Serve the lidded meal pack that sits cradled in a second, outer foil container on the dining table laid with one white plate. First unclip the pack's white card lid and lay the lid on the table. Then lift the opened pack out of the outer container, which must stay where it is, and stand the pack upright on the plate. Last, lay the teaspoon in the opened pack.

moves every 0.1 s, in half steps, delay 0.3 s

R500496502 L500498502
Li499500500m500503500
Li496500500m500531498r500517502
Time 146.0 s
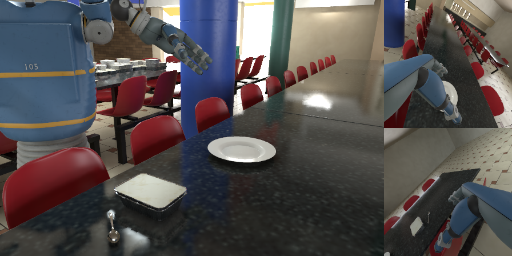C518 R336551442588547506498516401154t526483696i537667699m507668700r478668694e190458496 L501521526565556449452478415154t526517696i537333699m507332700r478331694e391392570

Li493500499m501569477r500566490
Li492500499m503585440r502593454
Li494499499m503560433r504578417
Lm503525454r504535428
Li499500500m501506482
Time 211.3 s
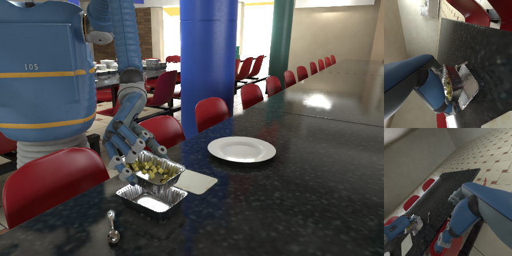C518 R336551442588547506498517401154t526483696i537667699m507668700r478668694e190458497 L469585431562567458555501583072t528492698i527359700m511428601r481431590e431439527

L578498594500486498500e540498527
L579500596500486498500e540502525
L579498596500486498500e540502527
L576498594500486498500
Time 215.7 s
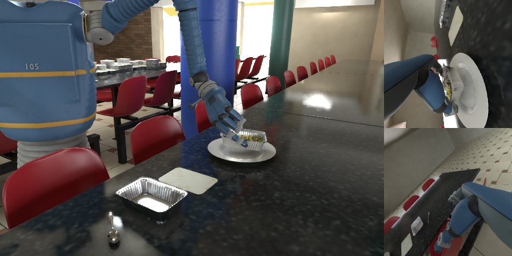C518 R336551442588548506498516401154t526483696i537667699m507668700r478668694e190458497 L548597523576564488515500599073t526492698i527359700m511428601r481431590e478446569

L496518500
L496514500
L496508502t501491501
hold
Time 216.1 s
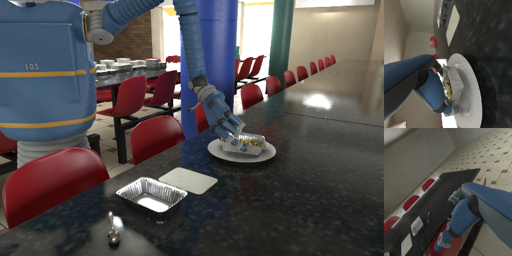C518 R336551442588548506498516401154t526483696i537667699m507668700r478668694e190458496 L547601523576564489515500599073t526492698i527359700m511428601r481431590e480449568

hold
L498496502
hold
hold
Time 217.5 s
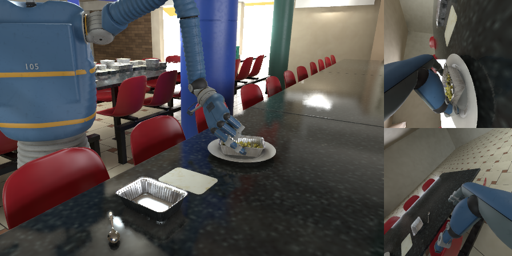C518 R336551442588548506498516401154t526483696i537667699m507668700r478668694e190458496 L547604523576564488515500599080t527497698i527354700m511428602r481431591e481452569

Lm500499506r500502507
hold
Lr500501502
hold
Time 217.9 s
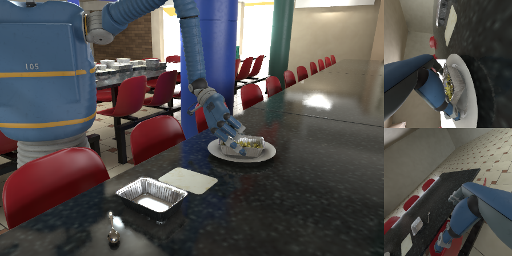C518 R336551442588548506498516401154t526483696i537667699m507668700r478668694e190458496 L547604523576564488515500599097t526509698i526342700m511431616r482434602e481452569

L498488500m500500501
L498468502e487482493
L498440502e478458496
L498410502e464430501
L498394500e456418506
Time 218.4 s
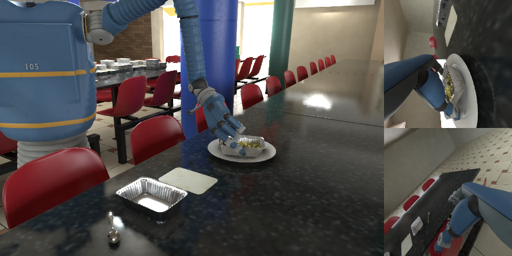C518 R336551442588548506498516401154t526483696i537667699m507668700r478668694e190458496 L547603523576564488515500599096t527508698i526342700m511430619r482435606e481452569

L498402500500498500500
L500424500
L500456502
L502478502
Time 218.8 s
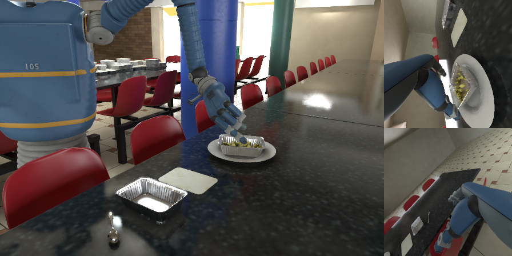C518 R336551442588547506498516401154t526483696i537667699m507668700r478668694e190458497 L547590523575565488515501599096t527508698i526342700m511430620r482435606e476441570

hold
hold
hold
hold
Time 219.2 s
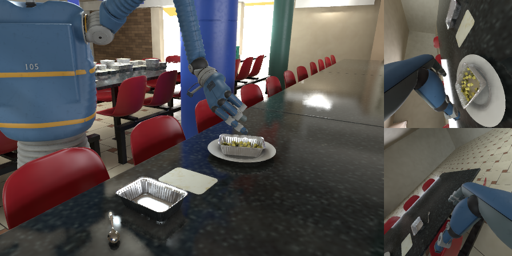C518 R336551442588547506498516401154t526483696i537667699m507668700r478668694e190458496 L547583523575565489515500599096t527508698i526342700m511430620r482435606e472433572

hold
hold
L496494500
L496494498
hold
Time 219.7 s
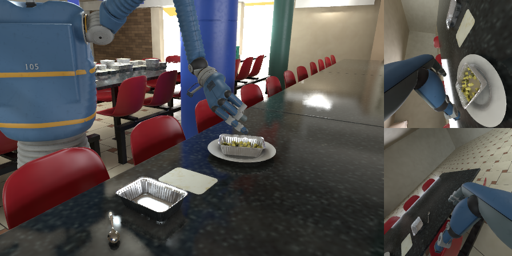C518 R336551442588548506498516401154t526483696i537667699m507668700r478668694e190458496 L547583523576565489514501599096t527508698i526342700m511430620r482435606e472433572

hold
hold
L483498485500504502500t500499500i500501500
L467498465503508506500t500490500i500510500
L444500437505512510500t500489500i500511500e482494473
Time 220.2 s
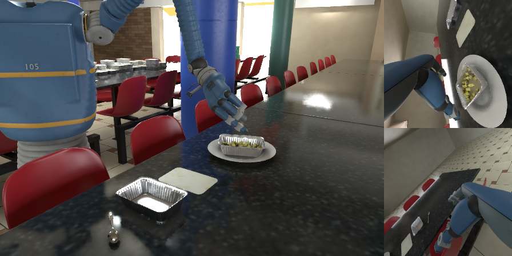C518 R336551442588548506498516401154t526483696i537667699m507668700r478668694e190458496 L547582522576564489514501599096t527508698i526342700m511430620r482435606e471433571

L431498418507516511500t500490500i500510500e473490464
L417500405507518513500t500490500i500510500e473490464
L415498403507520515500t500490500i500511500e477492472
L417498405508520517500t500490500i500510500e484494483
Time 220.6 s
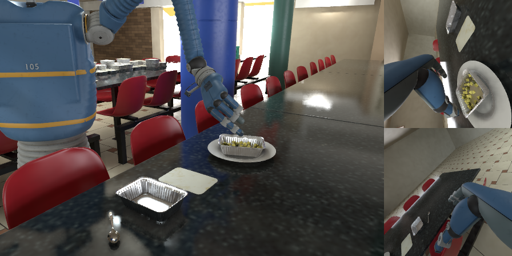C518 R336551442588548506498516401154t526483696i537667699m507668700r478668694e190458496 L541583516573567486519499598081t527498698i527353700m511430620r482435606e470432570

L420496407506522518500t500491500i500510500
L420494407506522518500t500491500i500511500
L420494407504520518500t500491500i500511497
L421492404504520518500t500491499i502512488e514512505
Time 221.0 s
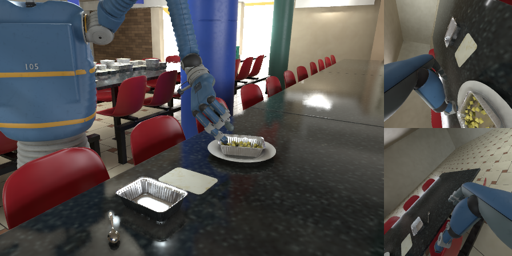C518 R336551442588548506498516401154t526483696i537667699m507668700r478668694e190458496 L527584499565574483530496595063t527487698i527365700m511430620r482435606e465430565

L420494407504520518500t500491494i503512480e523522508
L421494404505520516500t501490488i503510483e533530515
L422494406503520516500t502491483i502509491e548544526
L424494410503520516500t501497491i502510498e565558536
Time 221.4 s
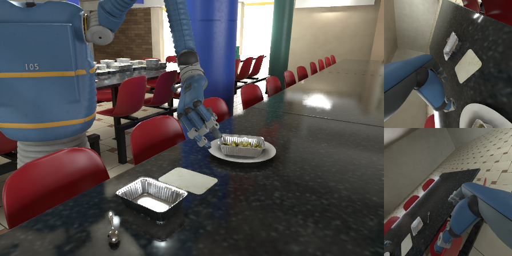C518 R336551442588548506498516401154t526483696i537667699m507668700r478668694e190458496 L513585483556580479541495591043t527475698i528383692m511430620r482435606e464429564

L426494416501518516500t500498495i501511500e585580555
L435496425501516514500t501489494i501505500e607608575
L446494436499514512500i500504500e614632586
L457492446499512512500t501490496e603638579
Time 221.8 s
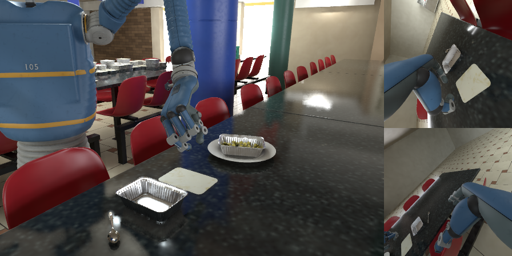C518 R336551442588548506498516401154t526483696i537667699m507668700r478668694e190458497 L499585467547586478551494586027t529465682i531396679m511430620r482435606e468433566

L461490449497512510500t500494499e581632555
L451492440497512512500t500498499i500501499e560626525
L435494427499516516500t500500499e542624494
L426494414500518518500e523616462
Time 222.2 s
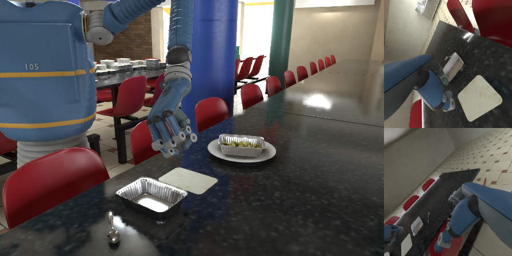C518 R336551442588548506498516401154t526483696i537667699m507668700r478668694e190458497 L491586456541589478557494582013t530454677i532401679m511430620r482435606e481447575

L422496408502520518500t500498499i500503499m500500498r500500499e505604441
L422498408502520518500t500499500i500499500m499500500r500500501e492596428
L420498407502520518500t500497500i500502500m500500499r500500499
L422498406502518518500t500498501i500499501m500500501r500500501
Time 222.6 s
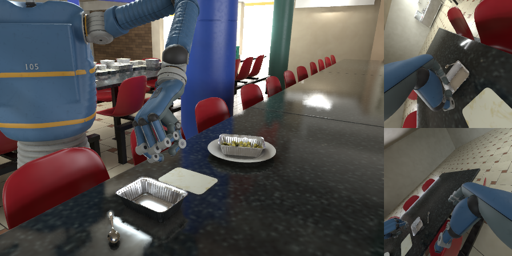C518 R336551442588548506498516401154t526483696i537667699m507668700r478668694e190458497 L479585443531592478565496576011t530452675i532402678m511430620r482435606e488464575

L419498405501518516500t500498500i500501500r500500499
L421502404501518516500t500499500i500499500r500500501
L421504404501520516500
L428512414501518516500
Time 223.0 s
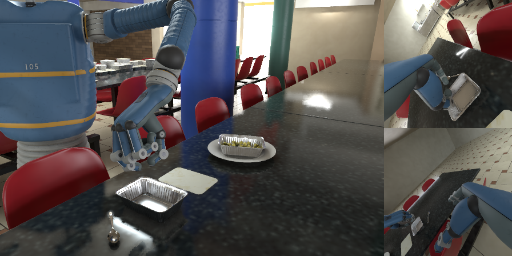C518 R336551442588548506498516401154t526483696i537667699m507668700r478668694e190458496 L466586427520596479573500568007t530450676i532402678m511430619r482435606e485476562

Re507506493 L439518425501516514500e419592397
L453528446501510508500e429584418
L464534461e440568439
L476542478498500500500
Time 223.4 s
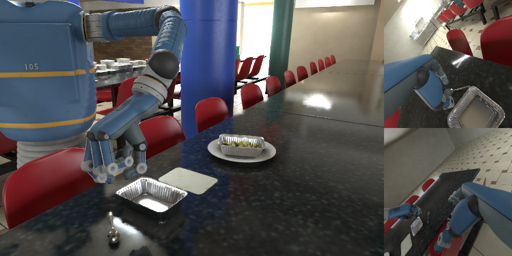C518 R336551442588548506498516401154t526483696i537667699m507668700r478668694e190458497 L452587411508598481581505559007t530449676i532402678m511430620r482435607e475488544

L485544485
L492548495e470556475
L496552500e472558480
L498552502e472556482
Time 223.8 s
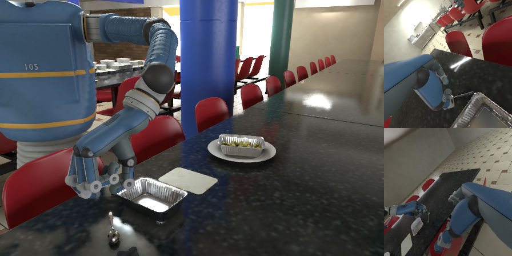C518 R336551442588548506498516401154t526483696i537667699m507668700r478668694e190457497 L446594404504598482583507556007t530449676i532402678m511430620r482435607e465498534

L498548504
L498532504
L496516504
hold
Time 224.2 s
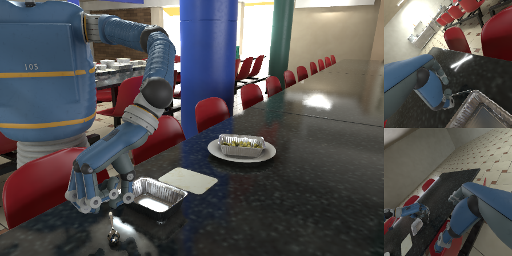C518 R336551442588548506498516401154t526483696i537667699m507668700r478668694e190458497 L446603403504598481582508556007t530449676i532402678m511430620r482435607e463505532

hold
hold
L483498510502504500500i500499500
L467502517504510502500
